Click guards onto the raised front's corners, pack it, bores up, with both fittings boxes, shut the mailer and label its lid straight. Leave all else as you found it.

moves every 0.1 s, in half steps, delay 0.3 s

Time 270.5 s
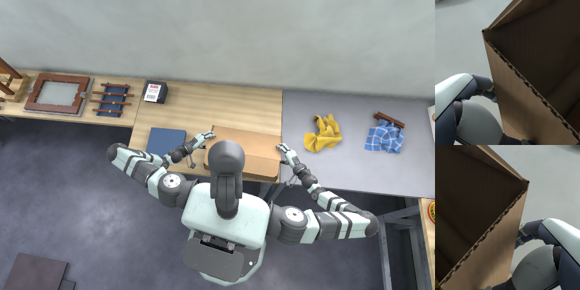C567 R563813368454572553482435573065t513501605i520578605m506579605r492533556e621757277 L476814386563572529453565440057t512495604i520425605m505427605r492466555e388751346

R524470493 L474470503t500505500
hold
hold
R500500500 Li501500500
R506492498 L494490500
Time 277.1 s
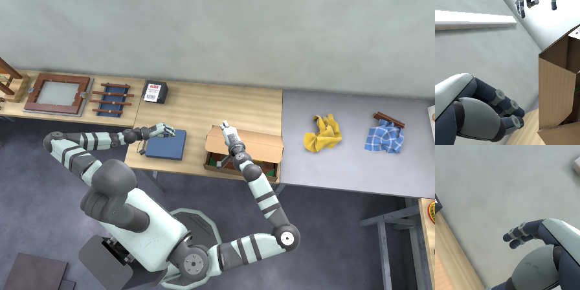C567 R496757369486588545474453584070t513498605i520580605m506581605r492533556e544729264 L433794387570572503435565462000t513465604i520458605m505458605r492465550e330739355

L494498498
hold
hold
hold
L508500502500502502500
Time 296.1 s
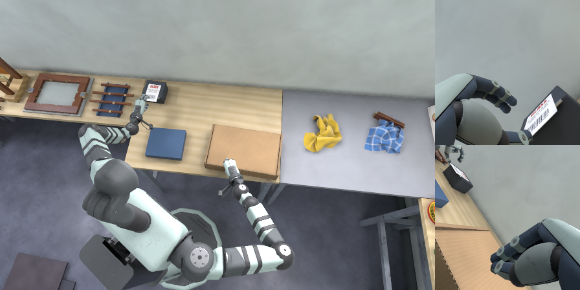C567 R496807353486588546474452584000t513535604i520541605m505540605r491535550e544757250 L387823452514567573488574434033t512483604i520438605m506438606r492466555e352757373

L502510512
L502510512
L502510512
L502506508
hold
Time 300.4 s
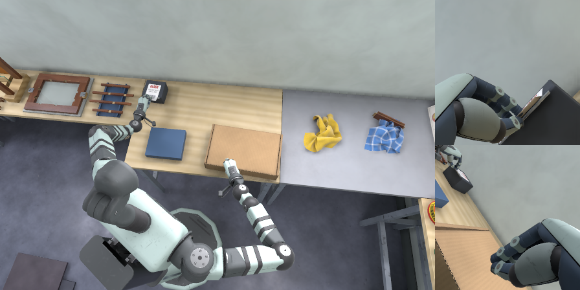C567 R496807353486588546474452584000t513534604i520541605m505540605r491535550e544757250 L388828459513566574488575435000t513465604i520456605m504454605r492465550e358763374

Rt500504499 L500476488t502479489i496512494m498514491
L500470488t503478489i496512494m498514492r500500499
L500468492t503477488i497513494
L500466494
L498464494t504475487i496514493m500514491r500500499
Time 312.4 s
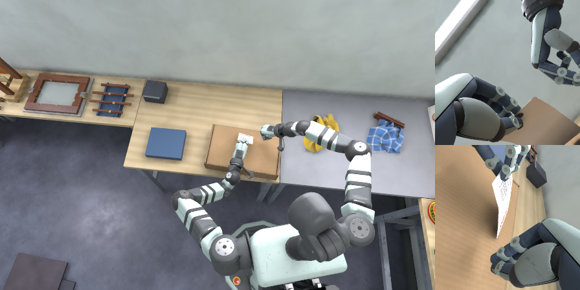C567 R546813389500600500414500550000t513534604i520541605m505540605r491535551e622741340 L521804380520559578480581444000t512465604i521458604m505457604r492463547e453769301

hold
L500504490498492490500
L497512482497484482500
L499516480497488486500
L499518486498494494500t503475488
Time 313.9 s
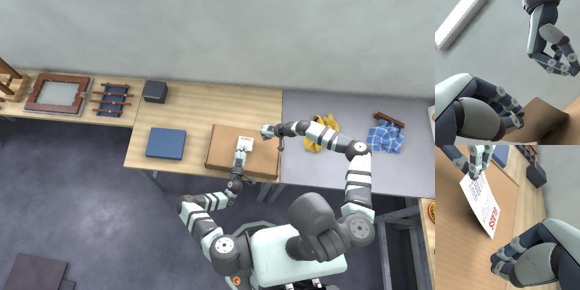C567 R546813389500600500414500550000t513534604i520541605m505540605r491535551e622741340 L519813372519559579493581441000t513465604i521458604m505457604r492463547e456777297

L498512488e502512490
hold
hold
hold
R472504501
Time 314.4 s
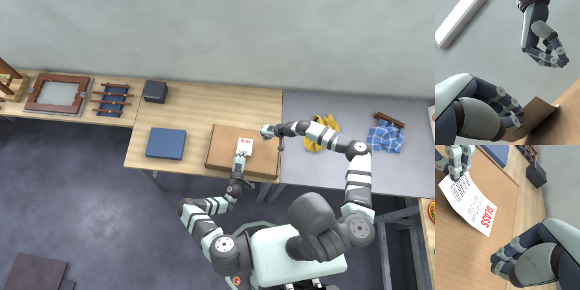C567 R546813389500600500414500550000t513534604i520541605m505540605r491535551e622741340 L519818369519559579493581441000t513465604i521458604m505457604r492463547e457780295

R444510506
R432512507 Lt504475487i495512493m499515490
R432512509
R436512507
R444512506e438520498 Lt505476487i497514492m499514491
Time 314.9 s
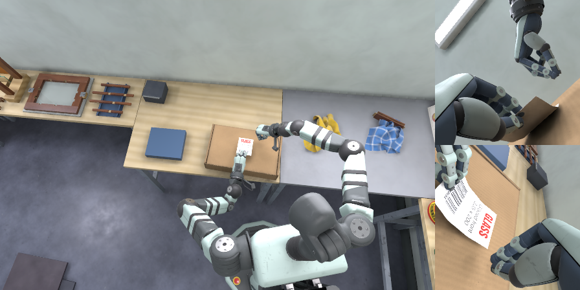C567 R539815390500600500414500550000t513534604i520541605m505540605r491535551e616742341 L519818369519559579493581441000t513465604i521458604m505457604r492463547e457780295

R460514504
R476518499
R490520498502498502500 Li496513493
R498520496
R502512496
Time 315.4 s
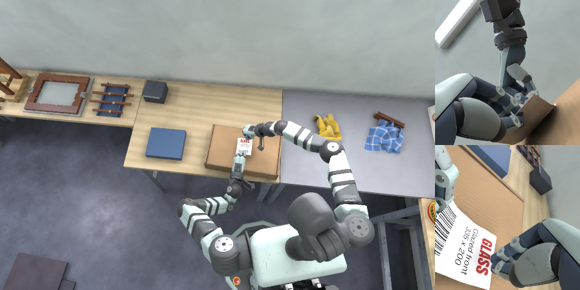C567 R524819392500600500414500550000t513534604i520541605m505540605r491535551e598746342 L519818369519559579493581441000t513465604i521458604m505458604r492463547e457780295

hold
hold
Rt502515494i498493497m499494496
Rt503527486i496487493m499488492r500500499
Rt505531482i495485492m499486491r500500498
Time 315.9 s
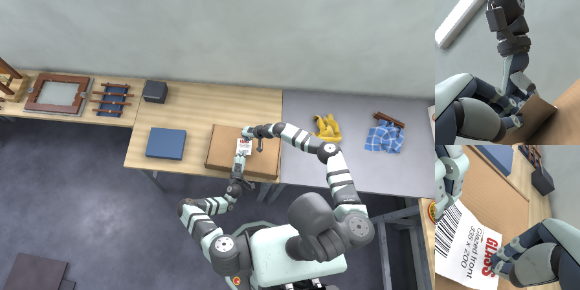C567 R523822392499600500413499549000t513534604i520541605m505540605r491535551e598748342 L519818369519559579493581441000t513465604i518457604m505459604r492463547e457780295

hold
Rr500501498
Rr500501498
hold
Rr500501499 Lt503475488
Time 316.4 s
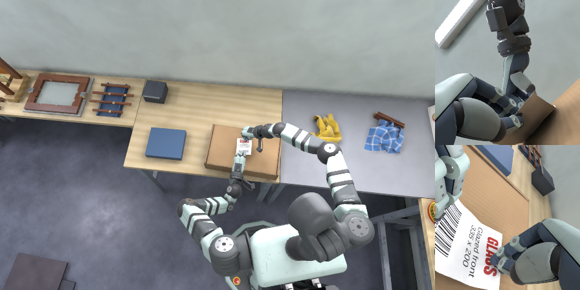C567 R523822392499600500413499549000t513541602i520539604m505539604r491535549e598748342 L519818369519559579493581441000t513465604i518457604m505459604r492463547e457780295

Rt503519489i496490495m499490494r500501498
Rt501511494i498495498m499494497
R502500498t500503498i500499500m499498499r500501498
R502502498t499496500i500502500m501502501
R502502496t499497500r500499501
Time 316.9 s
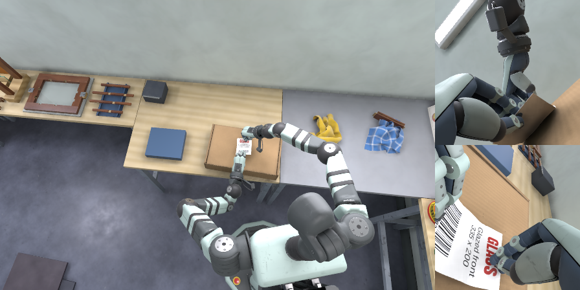C567 R523822392499600500413499550000t513541602i521539605m504539604r491537546e598748342 L519818369519559579493581441000t513465604i518457604m505459604r492463547e457780295

R502504496t499498500m501502501r500498503
Rr500498504
Ri501501500
Rr500500502
hold
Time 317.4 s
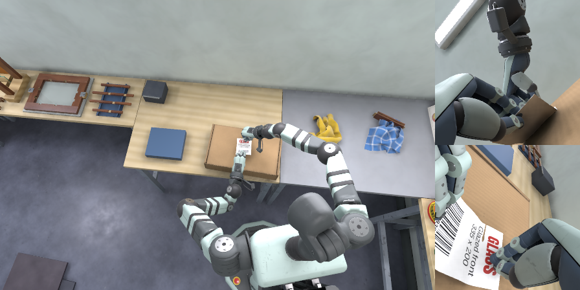C567 R523823392499600500413499549000t513538602i520540605m504539604r491535548e598748342 L519818369519559579493581441000t513465604i518458604m505459604r492463547e457780295

Rt499499500
R502504498t500499500i501502501m499503502
hold
Rt500499500
hold
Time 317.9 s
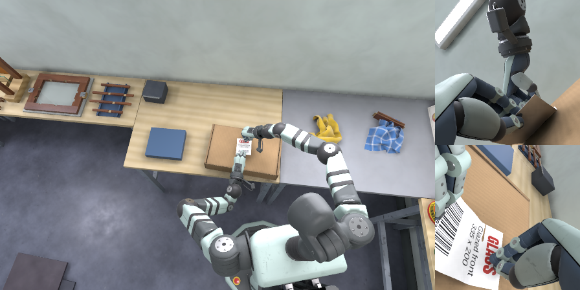C567 R523823392499600500413499550000t513537602i521540605m504539604r491535550e598749342 L519818369519559579493581441000t513465604i518458604m505459604r492463547e457780295

R502504496
Lt502474487i498512494
hold
Lt501486495i499506497m499507496
Lt500499500i498501500m500501500
Lt500501500i498499500m500499500
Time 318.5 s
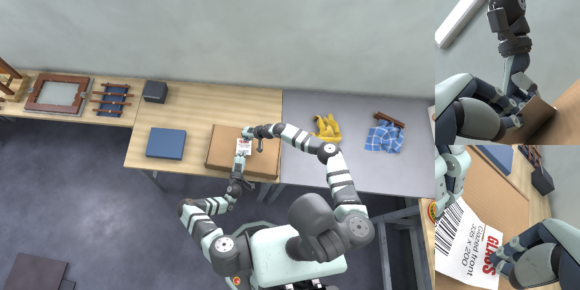C567 R523823392499600500413499550000t513537602i521540605m504539604r491535550e598749342 L519818369519559579493581441000t513465604i520458604m505459604r492463547e457780295

R502502496 Li498499500
Lt500500499i499499499m500499499
R502504498 Lt500501500i499498500m500499500
Lt500505500i500495500m500494500
R502502496 Lt500510500i500490501m500490501r500501504
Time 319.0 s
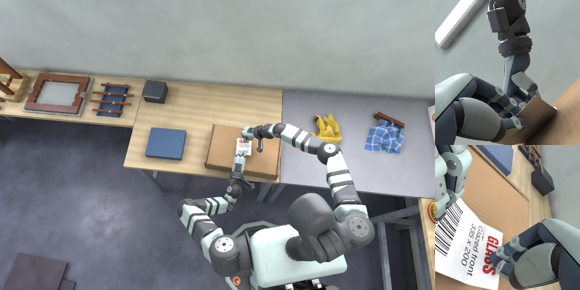C567 R523823392499600500413499550000t513537602i521541605m503539604r491535550e598748342 L519818369519559579493581441000t513468605i519456604m505457604r492463547e457780295

Lt500513499i501488501m500488501
Lt500512499i501491501m500491501r500501504
R502504498 Lt499509499i501496501r500501504
Lr500501504
R502502496 L500498494t499502500r500501503
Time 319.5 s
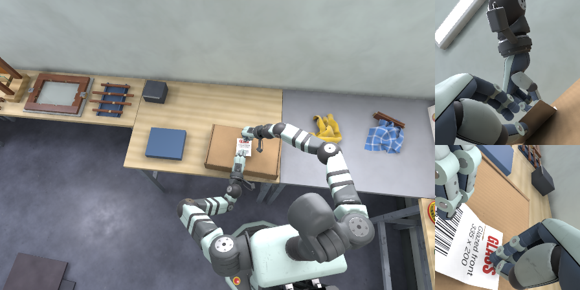C567 R523823392499600500413499549000t513537602i522541605m504539604r491535550e598748342 L519818369519559579493581441017t513476604i519447605m505448605r492464550e457780295

Lt499500500
Lt499499500
Rt499499500m500502501 Lt500496501
Lt500495501
hold
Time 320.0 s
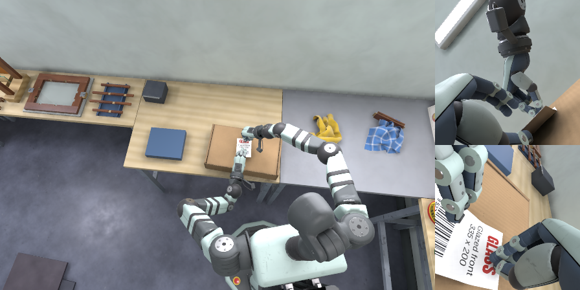C567 R523823392499600500413499550000t513537602i522541605m503539604r491535550e598748342 L519818369519559579493581442029t512484604i520443606m505443605r492466555e457780295

hold
hold
L500498492500502500500
L497496478500506500500
L493496470500512500500
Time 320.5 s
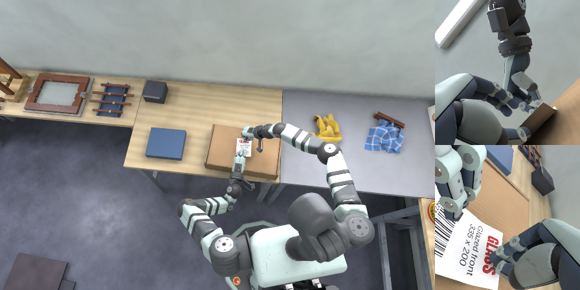C567 R523823392499600500413499550000t513537601i522541605m504539604r491535550e598748342 L519818369519559579493581441024t512479605i520443606m505443605r492466555e457780295

L491494468500514500500
L485488473500514500500
R502502498 L477478479500518500500
L467466487500522500500
Ri499500500 L458460494500526500500
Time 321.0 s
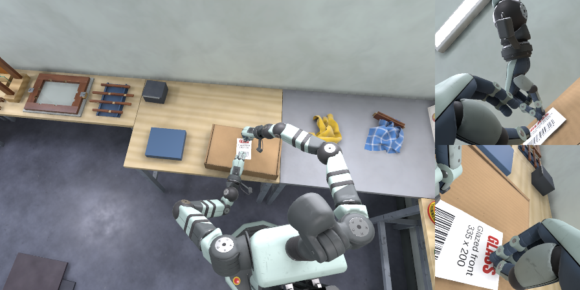C567 R523823392499600500413499550000t513537601i522541605m504540605r491535550e598748342 L518817363525559577489581442024t512479605i520443606m505443605r492466555e452778293

L448458500500526500500
R502502498 L440460506500524500500
L432462513500522500500
L423466517500520500500e467452467
L417470519500518502500e473464465
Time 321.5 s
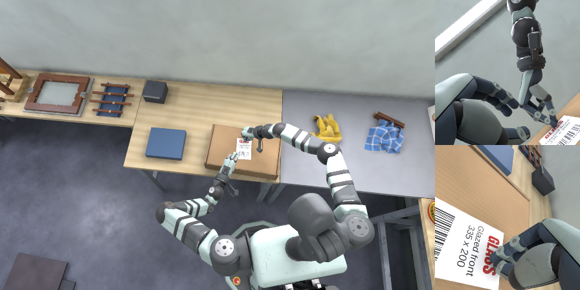C567 R523823391499600500413499549000t513537601i521541605m504540605r491535550e598749342 L506807361541559570477581446024t512479605i520443606m505443605r492466555e436759286

L415470519500518502500
L415468521500518500500
L417468521500518500500
L439476514500514500500
L472488505
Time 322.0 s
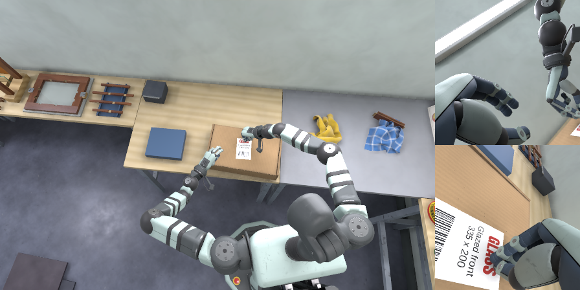C567 R523823391499600500413499549000t512537601i521541605m504540605r491535550e598749342 L487800365552559562468581451024t512479605i520443606m505443605r492466555e429750279

L496496500
hold
hold
hold
hold
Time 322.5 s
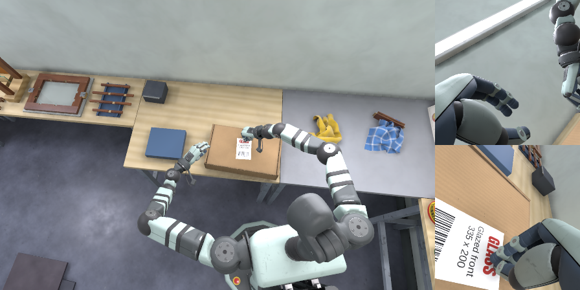C567 R523823391499600500413499549000t512537601i521541605m504540605r491535550e598749342 L474795368558559557464581454024t512479605i520443606m505443605r492466555e429748278

L506500500
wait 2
L504498498
hold
R504502498
R502504490
R499504480
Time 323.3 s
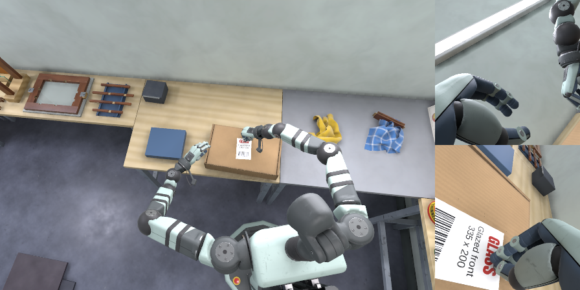C567 R523823391499600500413499549000t512537601i521541605m504540605r491535550e598749342 L474795368558559557464581454024t512479605i520443606m505443605r492466555e429748278

R499502474
R499502474
R499502476
R499502476
R499502474
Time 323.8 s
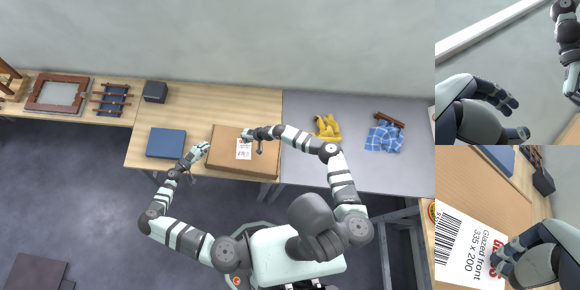C567 R523823389499600500413499549000t512537601i521541605m504540605r491535550e600748342 L474796368558559557464581454024t512479605i520443606m505443605r492466555e429748278

R499502476
R499502476
R499504476
R499504474
R499502474
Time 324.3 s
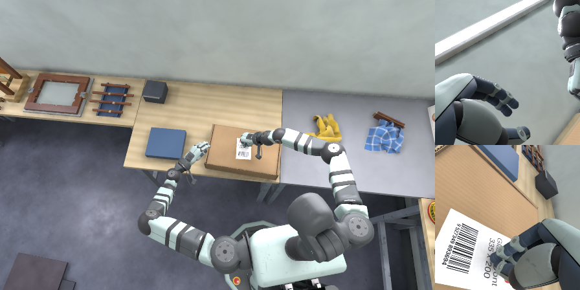C567 R521823383499600501413499549000t512537601i521541605m504540605r491535550e602748342 L474795368558559557464581454024t512479605i520443606m505443605r492466555e429748278

R499502476
R499502476
R499502476
R499502476i500499500
R499504476
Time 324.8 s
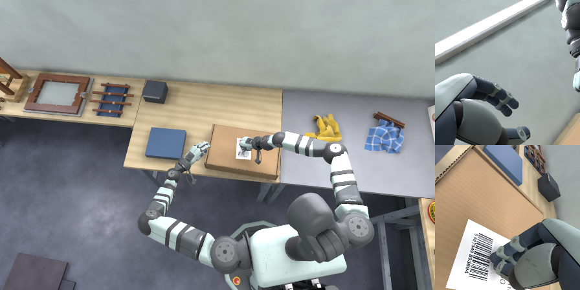C567 R521823377499600501413499549000t512537601i521541605m504540605r491535550e604748342 L474795368558559557464581454024t512479605i520443606m505443605r492466555e429748278

R499502476
R499502476
R497502476
R499502484
Rm501501500
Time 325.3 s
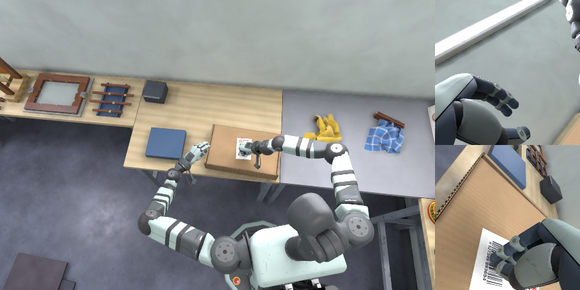C567 R520824371500600501413499549000t512537601i521541605m504540605r491535550e605749342 L474795368558559557464581454024t512479605i520443606m505443605r492466555e429748278

hold
hold
R502486496t499496502i502503501m500504502r500500501 Lt500503500i500497500m500497500
R504468496t498481503i503517503m500519504r500499503 Lt500506500i500493500m500493500
R506458496t498465503i501533502m500534503r500499504 Lt500509500i500490500m500490500
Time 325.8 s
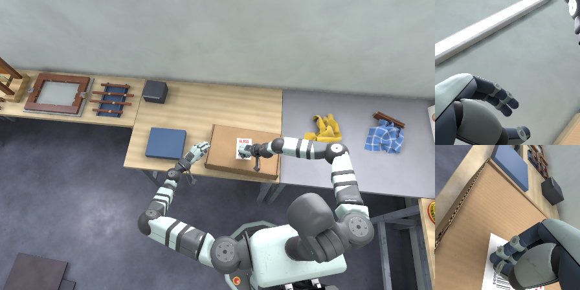C567 R519824369500600501413499549000t513537601i521541605m504540604r491535550e605749342 L474796368558559557464581454024t512479605i520443606m505443605r492466555e429748278

R512458490t500464500i499536500m500533500r500499504 Lt500511500i500489500m500489500
R529460475t501476499i499527498m500520498 Lt500512500i500489500m500489500
R544460460498502500500i498513497m500511497e550482496 Lt500512500i500489500m500489500
R554462452t500497500i498505498e556484492 Lt500511500i500490500m500490500
R560464446i499503498e560482488
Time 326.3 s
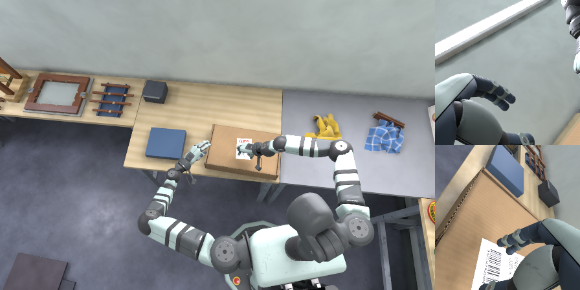C567 R521815367500600501413499549058t512503605i522574608m504574608r491534555e607744342 L474796368558559557464581454046t512489605i520431606m505431605r492466555e429748278

R562462444i500503498e563480486
R562462444t501501500i500503498m501500500
R562464444i500503498
R560464444i500503498
R560466444i500504498
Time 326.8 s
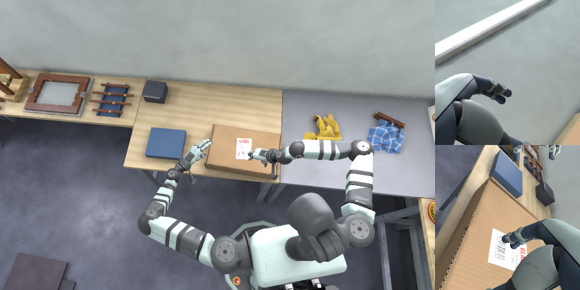C567 R536805354500600500414499550070t512497604i520578607m505581605r491534555e623739340 L474796368558559557464581454070t512502605i520419606m505420605r492466555e429748278

R558466448i500504498
R537480467i500504498
R514492487i500503498
Ri500503498
Ri500503498
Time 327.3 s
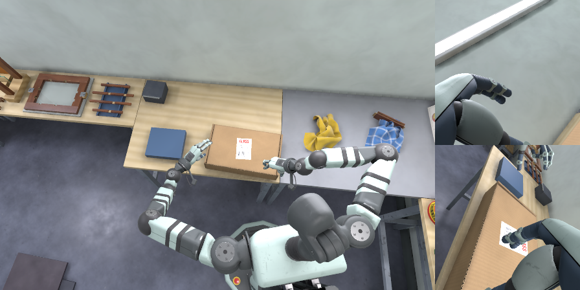C567 R552796340500600501414500550069t513498604i520578607m505581605r491534555e639732333 L474795368558559557464581454070t512502605i520419606m505419605r492466555e429748278

Ri501504498
Ri501504498
Ri501504498 L502496496
Ri500504498 L502496496
Ri500503498
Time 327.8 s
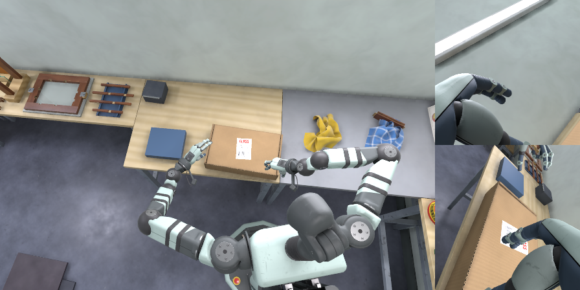C567 R552796340500600500414500550069t513498604i520578607m505581605r491534555e640731332 L474796368558559557464581454070t512502605i520419606m505419605r492466555e429748278

Ri500503498
Ri500503498
Ri500504498
Ri500504498
Ri501504498
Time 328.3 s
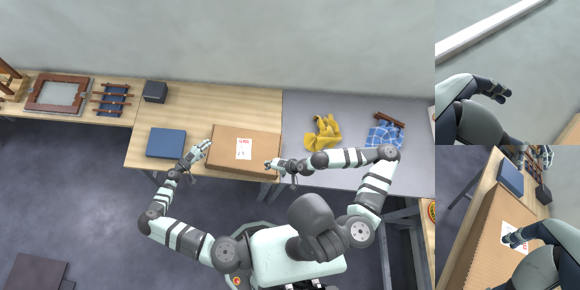C567 R552796340500600500414500550069t513498604i520578607m505581605r491534555e640731332 L474795368558559557464581454070t512502605i520419606m505419605r492466555e429748278

Ri501504498
Ri500504498
Ri500503498
Ri500503498
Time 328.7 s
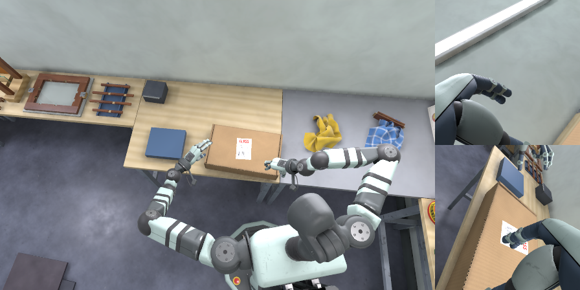C567 R552796340500600500414500550069t513498604i520578607m505581605r491534555e640731332 L474795368558559557464581454070t512502605i520419606m505419605r492466555e429748278

Ri500503498
Ri501504498
Ri501504498
Ri501504498
Ri500504498
Ri500503498
Ri500503498
Ri500503498
Ri500504498
Ri500504498
Ri500504498
Ri501504498
Ri501504498
Ri501503498
Ri500503498
Ri500503498
Ri500504498
Ri500504498
Ri500504498
Ri500504498
Ri501503498
Ri501503498
Ri501503498
Ri500504498
done
